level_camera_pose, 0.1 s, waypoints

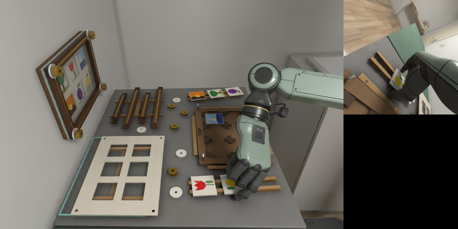R 141 500 402, -41 91 -3, 3 -2 -100, 44, tips 19 13 149, 20 99 150, 8 52 89, -14 48 79. Base. Camera 1306, -2 58 81, 100 4 0
R535625350459591497503498400044t500500500i500500500m500500500r500500500 B500500500

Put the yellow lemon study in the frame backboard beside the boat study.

R535626351459591497502498400043
